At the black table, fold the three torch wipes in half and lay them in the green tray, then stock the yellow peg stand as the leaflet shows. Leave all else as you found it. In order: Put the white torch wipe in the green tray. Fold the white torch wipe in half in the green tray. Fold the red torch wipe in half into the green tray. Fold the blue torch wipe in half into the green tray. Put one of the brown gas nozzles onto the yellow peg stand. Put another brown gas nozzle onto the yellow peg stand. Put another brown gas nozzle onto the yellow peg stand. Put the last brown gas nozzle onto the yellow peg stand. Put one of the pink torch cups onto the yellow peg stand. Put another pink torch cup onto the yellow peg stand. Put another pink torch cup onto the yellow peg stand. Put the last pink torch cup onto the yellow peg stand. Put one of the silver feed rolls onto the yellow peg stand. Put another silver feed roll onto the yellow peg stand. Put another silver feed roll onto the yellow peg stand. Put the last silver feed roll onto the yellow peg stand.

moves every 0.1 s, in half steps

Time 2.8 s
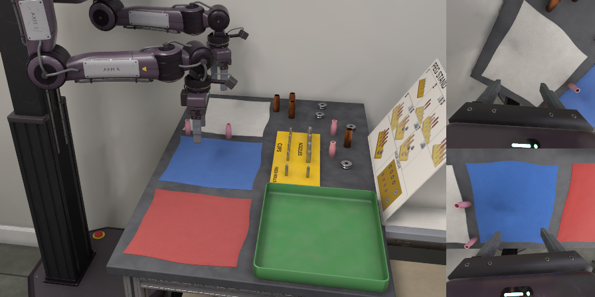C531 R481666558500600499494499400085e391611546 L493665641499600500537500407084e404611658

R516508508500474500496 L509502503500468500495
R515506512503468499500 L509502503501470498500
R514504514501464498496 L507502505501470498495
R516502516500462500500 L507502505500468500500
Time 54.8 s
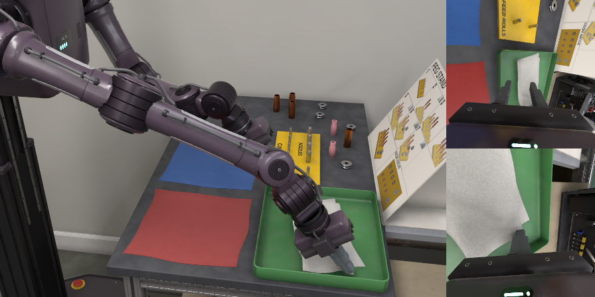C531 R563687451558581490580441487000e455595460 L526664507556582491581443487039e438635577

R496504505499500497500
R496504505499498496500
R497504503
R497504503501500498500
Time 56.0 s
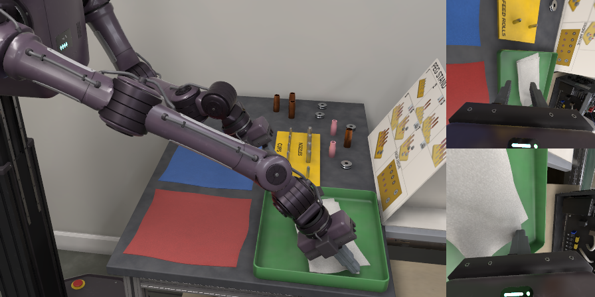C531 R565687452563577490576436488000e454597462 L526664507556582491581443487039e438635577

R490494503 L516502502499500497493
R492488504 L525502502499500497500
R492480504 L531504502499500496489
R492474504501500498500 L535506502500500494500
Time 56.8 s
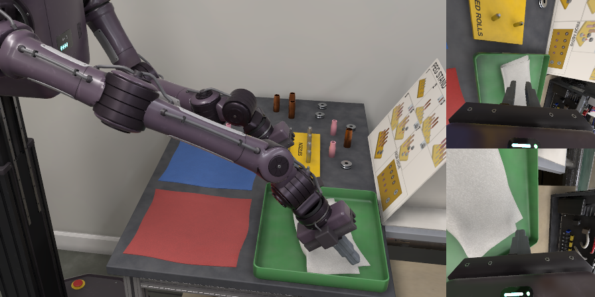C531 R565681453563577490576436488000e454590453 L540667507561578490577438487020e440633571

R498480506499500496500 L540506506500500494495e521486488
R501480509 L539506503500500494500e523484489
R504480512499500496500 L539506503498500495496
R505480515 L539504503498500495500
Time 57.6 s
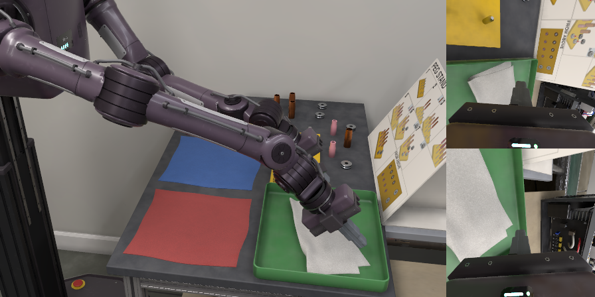C531 R569674457568573489572431488000e455587452 L559670507568573489572432488000e448626565

R510486520 L533504503498500495500
R507488517499500497500 L525502502498500495500
R504490514 L518500504
R499494508
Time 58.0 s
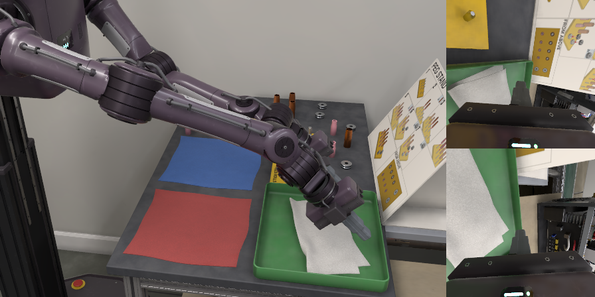C531 R571672461569571489570430489000e456587455 L566672507570571489570429489000e452622563

R497496503
L497498503
hold
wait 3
R493496502
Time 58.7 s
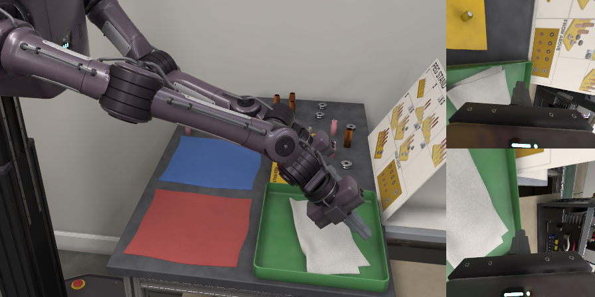C531 R572672461569571489570430489000e456587456 L566672508570571489570429489000e452622563

hold
hold
hold
R496502501 L497502501
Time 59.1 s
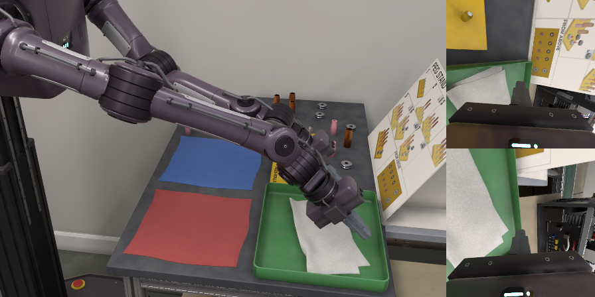C531 R571672461569571489570430489000e456587455 L566672508570571489570429489000e452622563

R495516502e504524514 L497516501e509508499
R495532502e502540511 L497532503e509528499
R495540502e502550511 L498540506e507536498
R497534501e502546511 L497534501e506532496
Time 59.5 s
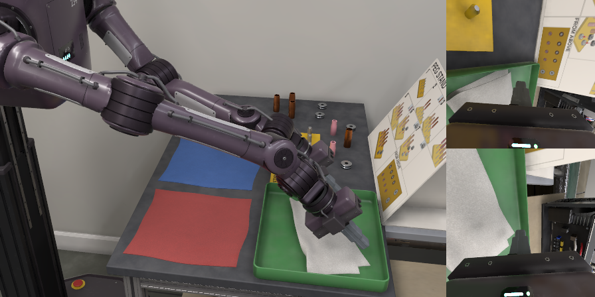C531 R571680461569571489571430489000e456594456 L566679508570571489570429489000e452628563

R496524501e502534511 L497524501e506522496
hold
hold
hold
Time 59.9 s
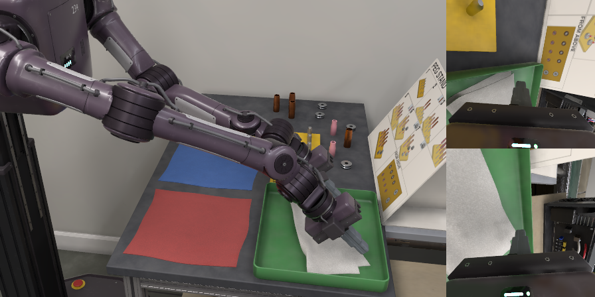C531 R571682461569571489570430489000e456597456 L566681507570571489570429489000e452632563

hold
hold
R498502499 L499502504
R499508496501500498500 L498508506
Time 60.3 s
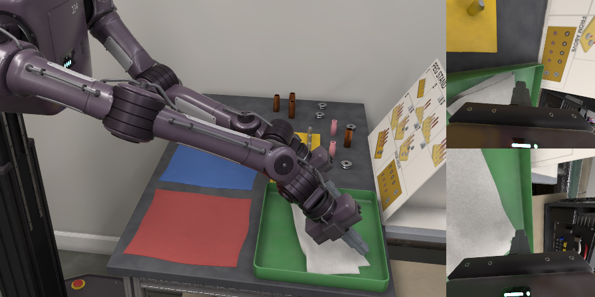C531 R572683460569571489570430489000e456597456 L566682508570571489570429489000e452632563

R499510496 L498510506
R499508496 L498510506
R501508496498502499500 L498510506
R499508496 L497510508
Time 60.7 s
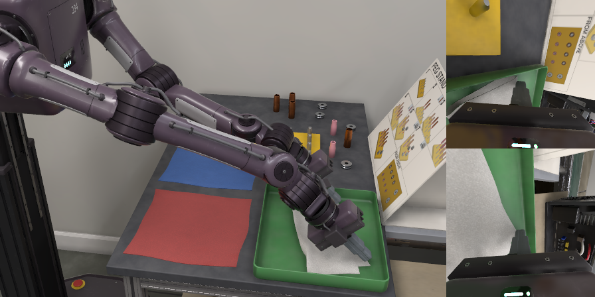C531 R573686459570571489570429488000e456601461 L566685508570571489570429489000e452631563

R496504501
R494498500
hold
hold
hold
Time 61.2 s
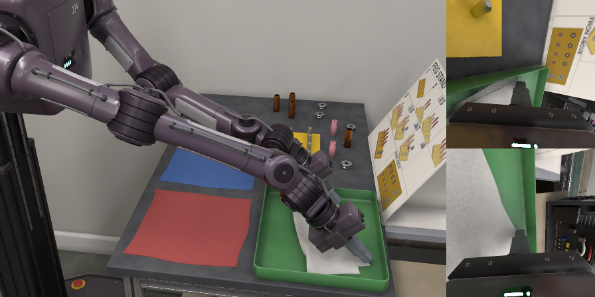C531 R574686459570571488570429488000e456603463 L566686509570571489570429489000e452631563

hold
R490494503
R489492502
hold
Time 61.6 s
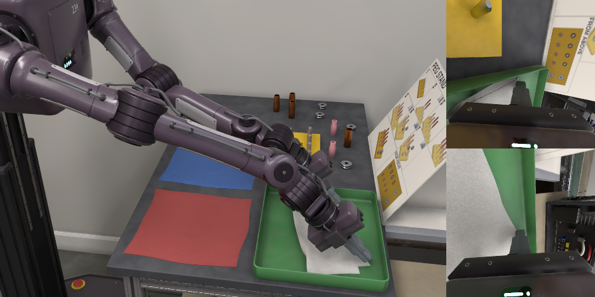C531 R573686459570571488570429488000e456602461 L566686509570571489570429489000e452631563

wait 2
L497498503
hold
L495500502
hold
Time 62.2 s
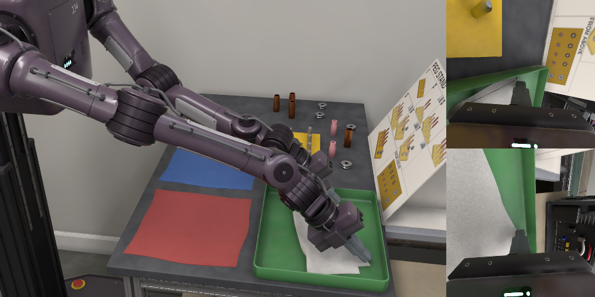C531 R573686459570571488570429488000e456602461 L566686509570571489570429489000e452631563

hold
hold
R493498502 L499498504
R493502502
R493506502 L497500501
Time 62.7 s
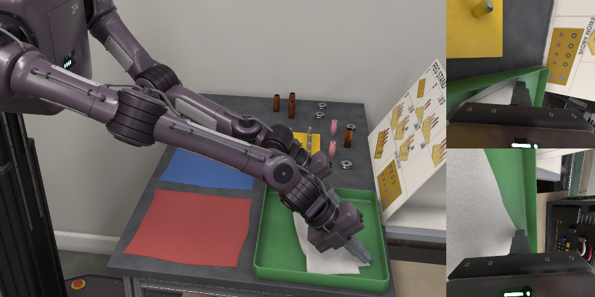C531 R573687459570571488570429488000e456602462 L566686509570571489570429489000e452631563

R493506502
R491506501 L497498503
R488508498
R487506495 L499502502
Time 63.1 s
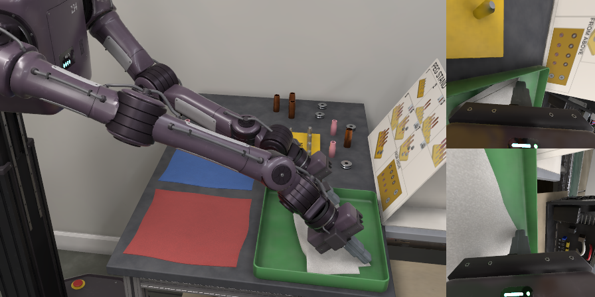C531 R573687459570570488569429489000e456604464 L566686509570571489570429489000e452631563

R485506495
R484506492 L497500501
R482506491
R483506494 L497500501
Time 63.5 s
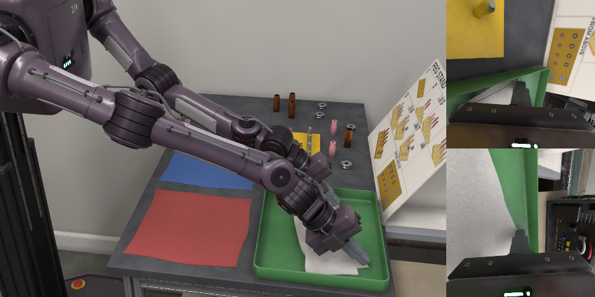C531 R572687458570570488569429488000e456602459 L566687509570571489570429489000e452631563

R485506495 L497500501
R486506493 L497500501
R486508493 L497502503
R486508493499500502500
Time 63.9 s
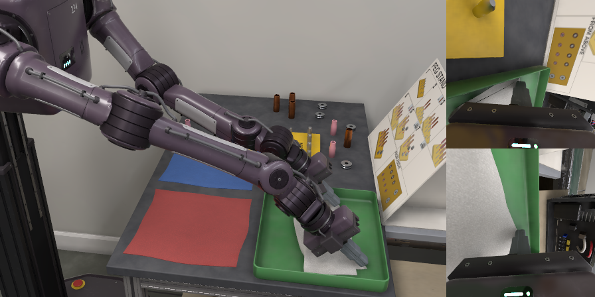C531 R571687457571570488569428488000e455601457 L566687509570570488570429489000e453631563

R486508493
R486508491
R484508490
R485508488
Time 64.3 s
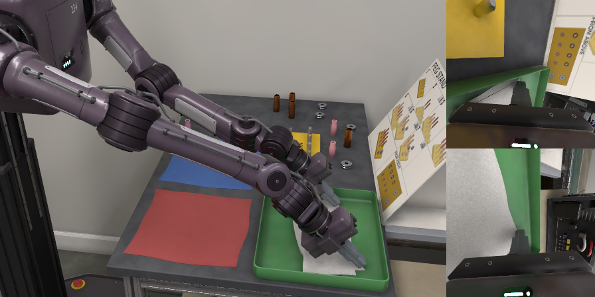C531 R569687456571570489569428489000e455600454 L566687509570570488569429489000e453631563

R487508489
R489508490
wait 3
R491508495
hold
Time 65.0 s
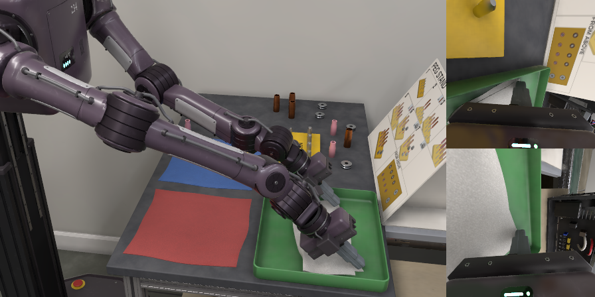C531 R569687455571570489569428489000e454600452 L566687509570570488570429489000e453631563

R489508494
R487508493
R486508493
R484508492
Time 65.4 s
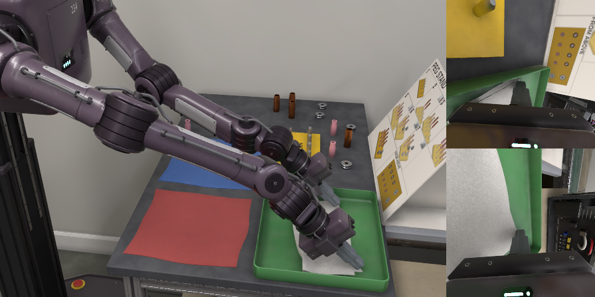C531 R568687455571570489569428489000e454599451 L566687508570570488570429489000e453631563

R483508494
R483508494
R485508495
R486508493
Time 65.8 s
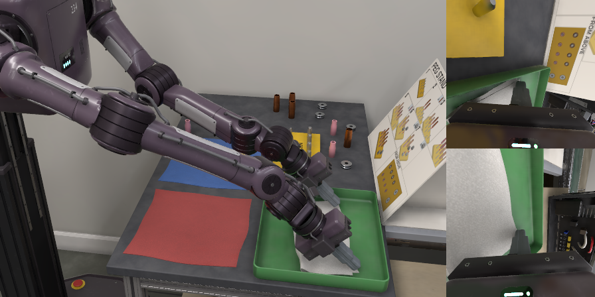C531 R566687454571570489569428488000e453599448 L566687508570570488570429489000e452631563

R486508493
R486508493
R485508495
R485510495
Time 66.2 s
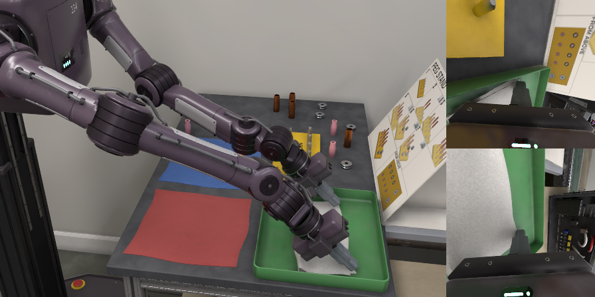C531 R565687454571570489569428488000e452598446 L566687508570570488570429489000e452631563

R487510493
R489510494
hold
hold
R493506495 L499498504
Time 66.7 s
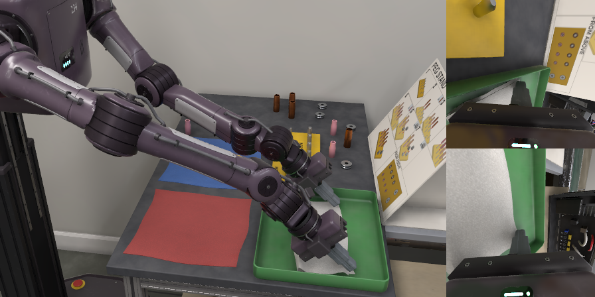C531 R564687453571570489569428488000e452598445 L566687509570570488570429489000e452631563

R496502494 L499496504
R499498496 L499490504
R501490496499500504500 L497484501
R500482500 L497480501503500499500
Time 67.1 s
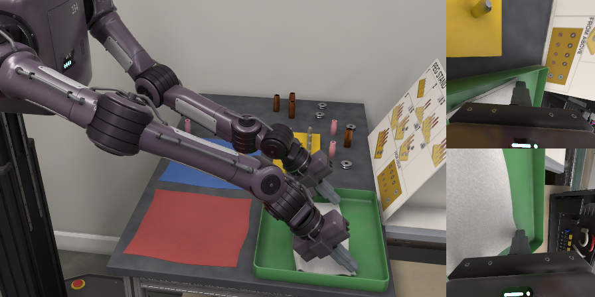C531 R565686452569571488570430489000e452597446 L566685508570571489570429489000e452631563

R497478501499500502510 L495476502502500501510
R495476502501500504507 L492474504501500503507
R490474503500500506510 L490476503501500504510
R483474507502500507500 L487476502502500507500
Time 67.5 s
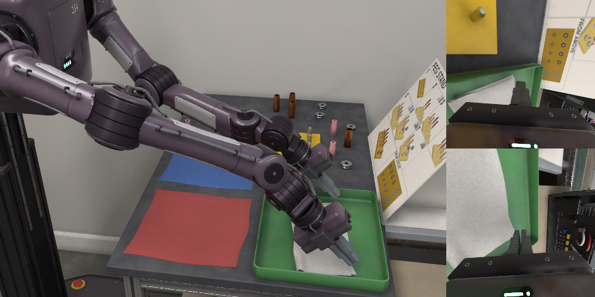C531 R564682453567574489573432489004e452593444 L565680508568573490572431488000e452632564

R476474507501500509512 L478476501501500509515
R469472508501500509500 L471472498501500509500
R462470512501500509510 L465472498501500509506
R457468514501500509500 L461470497501500509500
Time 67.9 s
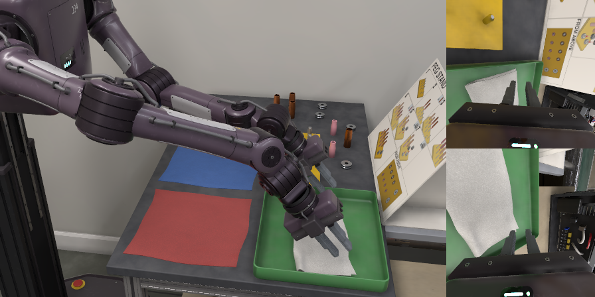C531 R557675454562578490577437488021e450588439 L559674508563577490576437487021e450634564

R452468515501500509504e490470480 L456470497501500509504
R450470514501500509500 L455470497502500507500
R450470514501500509503 L456470497502498507503
R457476512 L463476497502498507500
